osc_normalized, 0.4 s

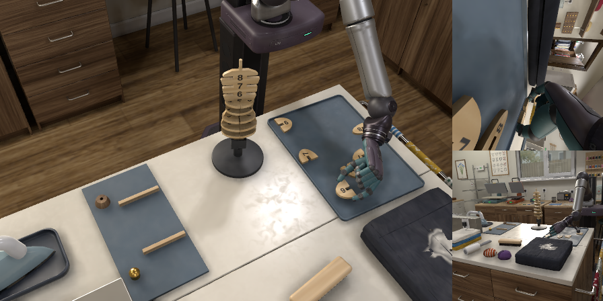R 705 -148 912, -3 -81 -58, 100 -4 1, 35, tips 14 13 124, 16 81 125, 6 45 63, -10 42 56, -22 41 51. Base. Camera 1223 -823 1950, -57 32 -75, 48 88 1

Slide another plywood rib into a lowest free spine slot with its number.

[-0.466, 0.320, 0.085, -0.016, -0.037, -0.407, 0.60, 0.000, 0.000, 0.000, 0.000, 0.000, 0.000, 0.000, 0.000, 0.000, 0.002, 0.011, -0.005, -0.003, 0.008, 0.000, 0.000, 0.000, 0.000]
